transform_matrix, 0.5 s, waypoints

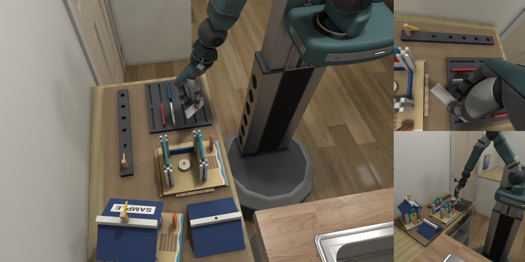R 142 -438 1015, 44 17 -88, -54 -73 -42, 3, tips 15 37 124, 21 56 125, 4 55 126. Base. Camera 716 -543 1741, -54 11 -83, 19 98 1
matrix: 0.717 -0.537 0.445 0.142 -0.657 -0.734 0.173 -0.438 0.234 -0.416 -0.879 1.015; gripper: 0.003; thumb: 0.015 0.037 0.124; index: 0.021 0.056 0.125; middle: 0.004 0.055 0.126
base: 0.000 0.000 0.000

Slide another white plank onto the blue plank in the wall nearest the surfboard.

matrix: 0.258 -0.755 0.603 0.190 -0.958 -0.279 0.060 -0.475 0.123 -0.594 -0.795 1.064; gripper: 0.000; thumb: 0.015 0.041 0.123; index: 0.021 0.053 0.124; middle: 0.004 0.053 0.125
